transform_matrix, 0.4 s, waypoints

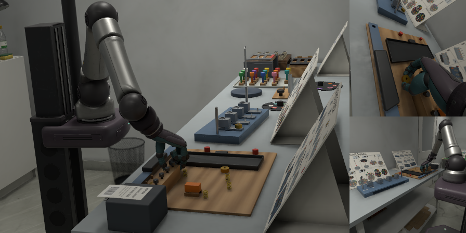R 402 -334 24, 0 0 -100, 79 61 0, 19, tips 15 29 124, 23 62 125, 6 63 125, -10 40 65, -21 40 59. Base. Camera 717 -1793 568, -19 95 -25, 98 18 -6
matrix: -0.613 0.790 -0.002 0.402 0.790 0.613 0.001 -0.334 0.002 -0.001 -1.000 0.024; gripper: 0.019; thumb: 0.015 0.029 0.124; index: 0.023 0.062 0.125; middle: 0.006 0.063 0.125; ring: -0.010 0.040 0.065; little: -0.021 0.040 0.059
base: 0.000 0.000 0.000

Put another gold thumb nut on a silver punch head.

matrix: -0.613 0.790 -0.002 0.404 0.790 0.613 0.001 -0.330 0.002 -0.001 -1.000 0.051; gripper: 0.003; thumb: 0.017 0.049 0.118; index: 0.022 0.054 0.122; middle: 0.006 0.052 0.121; ring: -0.010 0.040 0.060; little: -0.020 0.040 0.055
